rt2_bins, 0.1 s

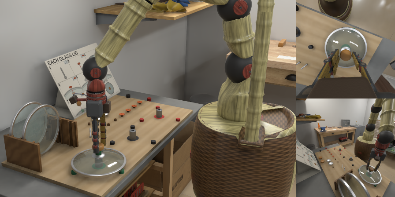R 493 254 106, 0 0 -100, -22 98 0, 47. Base. Camera -52 1391 772, 28 -89 -37, -95 -30 1

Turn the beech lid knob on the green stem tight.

0 128 128 128 128 128 128 189 128 128 128
